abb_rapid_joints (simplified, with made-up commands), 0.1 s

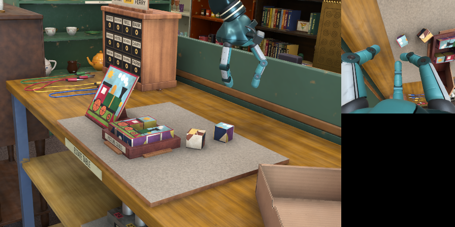R joints -25 44 47 -31 -65 -128, 621 198 163, 0 -1 -100, -94 35 0, 38, tips 0 -54 152, 12 7 152, -12 7 153. Torso joints 796. Base. Camera 241 -718 406, 23 92 -33, 97 -22 4
MoveAbsJ [-25.2,44.3,47.4,-30.9,-65.1,-127.9], v10, fine, tool0;
g_MoveTo 38.3;
Set_thumb [0.0,-54.4,152.4];
Set_index [12.2,7.0,152.0];
Set_middle [-12.0,6.9,152.8];
Set_torso [795.7];
Set_base [0.0,0.0,0.0];

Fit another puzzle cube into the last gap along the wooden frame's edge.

MoveAbsJ [-25.3,44.5,47.0,-30.9,-65.0,-127.7], v200, fine, tool0;
g_MoveTo 38.7;
Set_thumb [0.0,-54.6,152.3];
Set_index [11.4,7.2,152.0];
Set_middle [-12.4,7.7,152.0];
Set_torso [769.1];
